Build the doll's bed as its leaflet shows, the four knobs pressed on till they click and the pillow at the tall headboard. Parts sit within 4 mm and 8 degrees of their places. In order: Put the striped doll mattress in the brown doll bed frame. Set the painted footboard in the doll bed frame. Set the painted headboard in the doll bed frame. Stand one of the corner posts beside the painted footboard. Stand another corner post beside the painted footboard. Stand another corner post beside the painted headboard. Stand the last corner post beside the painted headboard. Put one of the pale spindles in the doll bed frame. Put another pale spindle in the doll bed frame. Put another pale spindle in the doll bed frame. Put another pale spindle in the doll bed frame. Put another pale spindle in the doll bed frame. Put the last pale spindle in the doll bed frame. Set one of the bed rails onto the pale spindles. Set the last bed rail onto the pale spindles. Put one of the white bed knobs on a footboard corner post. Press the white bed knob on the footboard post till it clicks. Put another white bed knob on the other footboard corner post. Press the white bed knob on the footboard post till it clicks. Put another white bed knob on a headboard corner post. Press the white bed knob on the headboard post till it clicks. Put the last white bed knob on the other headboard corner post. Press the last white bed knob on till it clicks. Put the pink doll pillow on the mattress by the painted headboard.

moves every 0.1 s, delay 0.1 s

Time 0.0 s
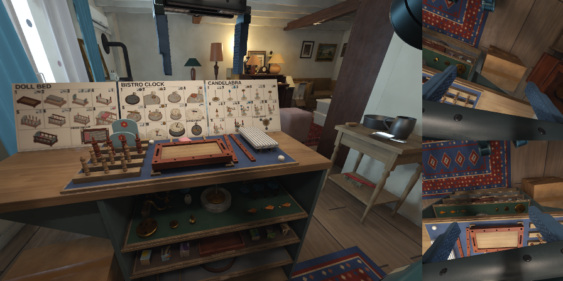C524 R493506323500600500407500463110e553486296 L408515290500600499407500463110e388494227 E478524

hold
R500499500 L500499500
R500495500e500495500 L500495500e500495500
R500490500e500489500 L500490500e500489500
R500485500e501484500 L500485500e500484500
R500481500e500481500 L500481500e500481500
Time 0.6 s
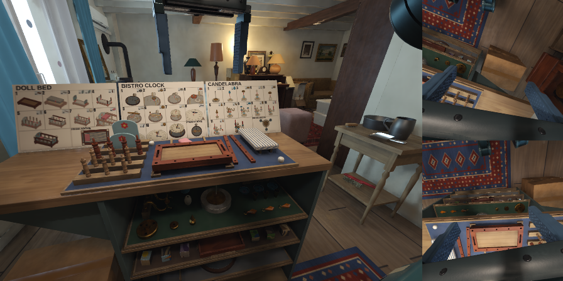C524 R493506323500600500407500463110e553485296 L408515290500600499407500463110e388493227 E478524

R500477500e499479500 L500477500e501479501
R500473500e497478499 L500474500e502478502
R500476500e498479500 L500476500e501478501
R500478500e499478499 L500478500e501478500
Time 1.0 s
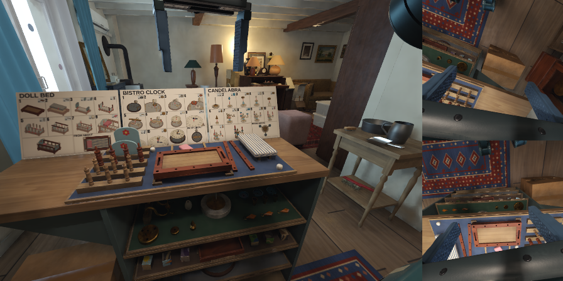C524 R493505323500600500407500463110e553486296 L408513290500600499407500463110e389494227 E478524

R500479500e500479499 L500479500e500479500
R500479500e500479499 L500479500e500479500
R500481500e501480501 L500480500e499480500
R500480500e500480501 L500480500e500479500
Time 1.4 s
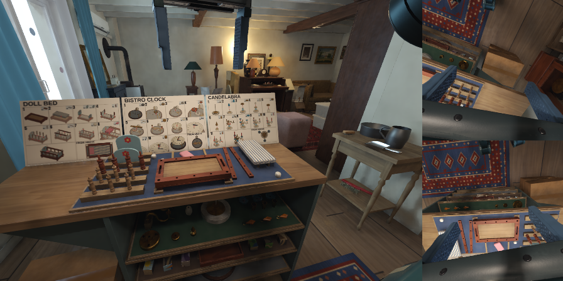C524 R493505323500600500407500463110e552485296 L408513290500600499407500463110e389493227 E478524

R500480500e500480501 L500481500e499480499
R500479500e500479500 L500479500e500479500
R500479500e500478499 L500478500e500479500
R500480500e500479500 L500479500e500479500
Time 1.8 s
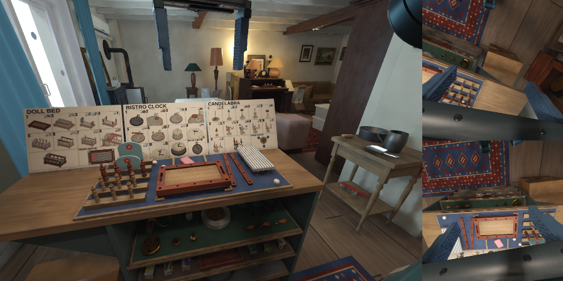C524 R493505323500600500407500463110e553485296 L408513290500600499407500463110e389493227 E478524

R500480500e500480500 L500480500e500480500
R500480500e500481501 L500481500e499480499
R500479500e500479499 L500479500e500479500
R500479500e500479500 L500479500e500479500
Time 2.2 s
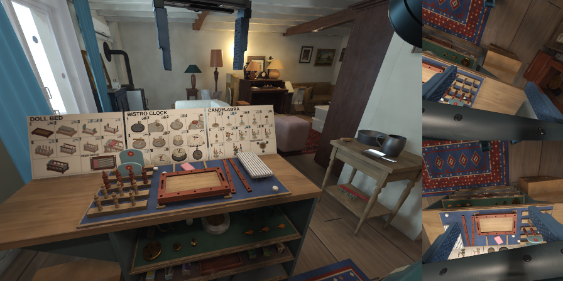C524 R493505323500600500407500463110e553486296 L408513290500600499407500463110e389494227 E478524

R500479500e500479500 L500479500e500479500
R500479500e500479500 L500480500e500479500
R500479500e500479500 L500480500e500479500
R500479500e500479500 L500479500e500479500
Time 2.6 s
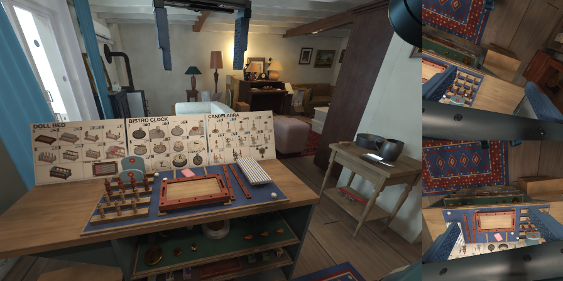C524 R493505323500600500407500463110e552485296 L408513290500600499407500463110e389493227 E478524

R500481500e501480501 L500480500e499480500
R500484500e502481501 L500483500e498481499
R500488500e503483501 L500488500e497483498
R500492500e502489501 L500493500e498490499
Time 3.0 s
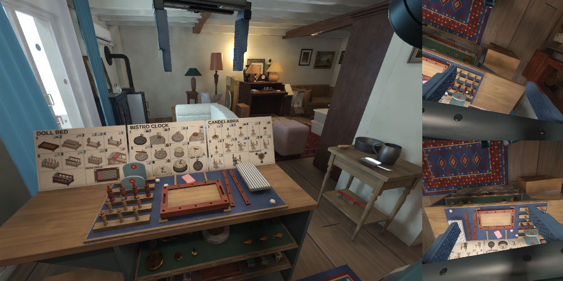C524 R493506323500600500407500463110e553485296 L408514290500600499407500463110e388493227 E478524

L500497500
hold
hold
hold
